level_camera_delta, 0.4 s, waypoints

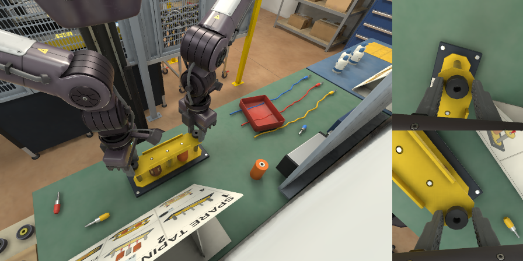R -167 464 247, 0 100 0, -2 0 -100, 38. L 12 465 363, 0 100 0, 69 0 -72, 38. Base. Camera 581, 2 78 63, 100 -3 0

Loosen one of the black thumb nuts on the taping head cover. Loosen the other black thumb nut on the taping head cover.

R499501500500605500500 L500500501500605500500 B500500500
